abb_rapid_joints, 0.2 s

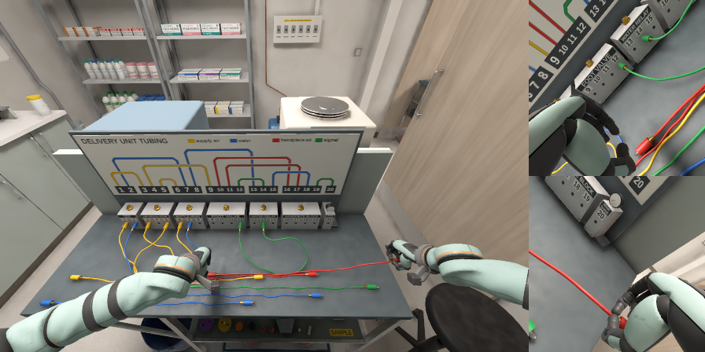R joints 13 86 -45 117 45 -40 68, 380 -395 63, 0 1 -100, 100 9 0, 0, tips 15 32 90, 16 45 92, 6 37 53. L joints 22 47 -50 131 44 -103 100, 356 156 73, -1 1 -100, -100 0 1, 7, tips 15 -26 90, 15 -53 91, 6 -36 62. Torso joints 360. Base. Head 0 38. Camera 93 -16 641, 77 1 -64, 0 -100 -1
T_ROB_R: MoveAbsJ [13.3,86.3,-45.0,117.2,45.3,-40.4,67.5], vmax, fine, tool0;
T_ROB_R: g_MoveTo 0.0;
T_ROB_R: Set_thumb [14.9,32.0,90.3];
T_ROB_R: Set_index [15.6,45.2,91.8];
T_ROB_R: Set_middle [5.9,37.2,53.3];
T_ROB_L: MoveAbsJ [21.7,47.2,-50.1,131.0,43.5,-102.9,99.8], vmax, fine, tool0;
T_ROB_L: g_MoveTo 6.7;
T_ROB_L: Set_thumb [14.9,-25.6,89.9];
T_ROB_L: Set_index [14.9,-53.3,91.4];
T_ROB_L: Set_middle [5.5,-36.4,62.1];
Set_torso [359.7];
Set_base [0.0,0.0,0.0];
Set_head [-0.1,38.0];

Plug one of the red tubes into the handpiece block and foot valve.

T_ROB_R: MoveAbsJ [13.3,86.4,-45.0,116.9,45.3,-40.0,67.2], vmax, fine, tool0;
T_ROB_R: Set_thumb [15.7,37.0,87.6];
T_ROB_R: Set_index [16.6,39.7,88.8];
T_ROB_R: Set_middle [5.8,37.2,53.2];
T_ROB_L: MoveAbsJ [21.8,46.9,-50.1,131.0,43.6,-103.4,99.9], vmax, fine, tool0;
T_ROB_L: g_MoveTo 7.0;
T_ROB_L: Set_thumb [14.8,-25.0,90.4];
T_ROB_L: Set_index [15.2,-52.9,91.3];
T_ROB_L: Set_middle [5.5,-36.9,61.5];
Set_base [0.1,0.8,0.0];
Set_head [0.0,37.8];
